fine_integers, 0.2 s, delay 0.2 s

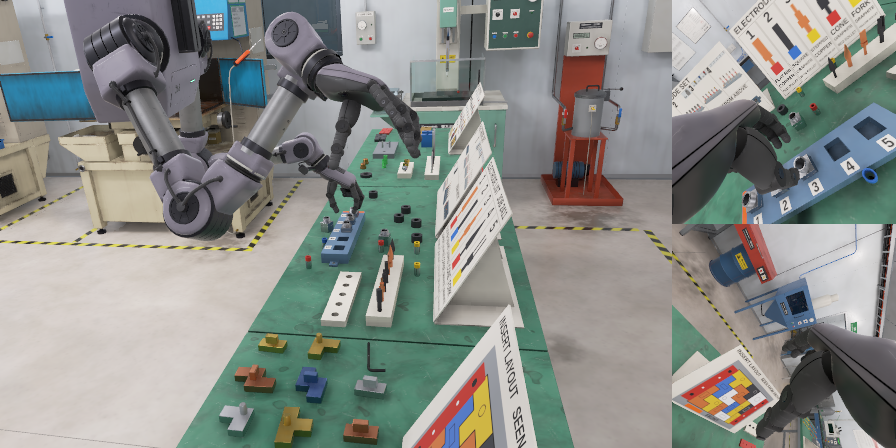R 483 -506 468, 2 -57 -82, 96 -23 19, 96, tips 15 -12 123, 26 105 124, 5 106 125, -16 106 122, -40 102 103. L 426 261 102, 5 1 -100, -98 20 -5, 38, tips 14 -20 124, 23 -73 125, 5 -73 125, -11 -40 65, -27 -38 59. Base. Camera 453 -1246 666, -4 93 -38, 100 1 -6
48257,-50574,46818,20834,15489,-4618,9600,1503,-1196,12309,2592,10541,12444,500,10618,12530,-1610,10617,12175,-3972,10201,10319,42624,26088,10152,-19645,23952,-405,3810,1448,-2022,12384,2285,-7325,12531,500,-7341,12517,-1129,-3979,6547,-2706,-3768,5918,0,0,0

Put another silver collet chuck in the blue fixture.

48285,-50561,46834,20835,15490,-4616,9600,1500,-1194,12310,2592,10539,12445,500,10616,12531,-1610,10615,12175,-3972,10200,10320,42619,26087,10135,-19648,23959,-403,3829,1449,-2034,12385,2335,-7300,12529,500,-7399,12518,-1140,-3978,6602,-2747,-3810,5865,111,-1266,-1
